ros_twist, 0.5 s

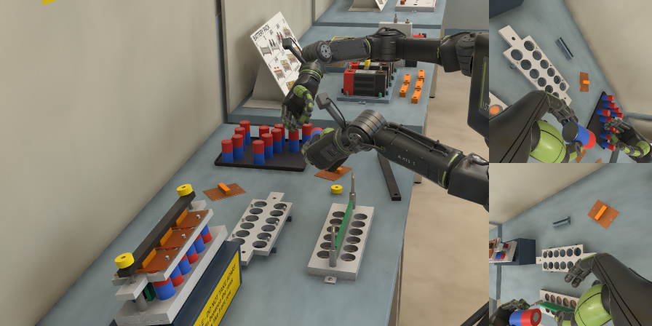R 520 -194 229, 4 98 -21, 66 -18 -73, 44, tips 15 17 125, 24 76 125, 6 76 125, -10 40 66, -21 39 60. L 525 -19 235, -21 -97 -14, -71 5 71, 24, tips 15 -27 124, 23 -66 125, 6 -66 125, -10 -43 56, -22 -42 51. Base. Camera 922 1377 822, -15 -90 -40, -98 18 -4

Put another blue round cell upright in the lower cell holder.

right_twist: {linear: {x: 0.047, y: -0.165, z: -0.066}, angular: {x: -0.93, y: -0.22, z: 0.31}}
right_gripper: {position: 0.044}
right_thumb: {thumb_x: 0.000, thumb_y: 0.000, thumb_z: 0.000}
right_index: {index_x: 0.000, index_y: 0.000, index_z: 0.000}
right_middle: {middle_x: 0.000, middle_y: 0.000, middle_z: 0.000}
right_ring: {ring_x: 0.000, ring_y: 0.000, ring_z: 0.000}
right_little: {little_x: 0.000, little_y: 0.000, little_z: 0.000}
left_twist: {linear: {x: 0.006, y: 0.065, z: -0.035}, angular: {x: 0.59, y: -0.59, z: -0.54}}
left_gripper: {position: 0.009}
left_thumb: {thumb_x: 0.000, thumb_y: -0.002, thumb_z: 0.000}
left_index: {index_x: 0.000, index_y: 0.002, index_z: -0.002}
left_middle: {middle_x: 0.000, middle_y: 0.002, middle_z: -0.002}
left_ring: {ring_x: 0.000, ring_y: 0.000, ring_z: 0.000}
left_little: {little_x: 0.000, little_y: 0.000, little_z: 0.000}
cmd_vel: {linear: {x: 0.000, y: 0.000}, angular: {z: 0.000}}
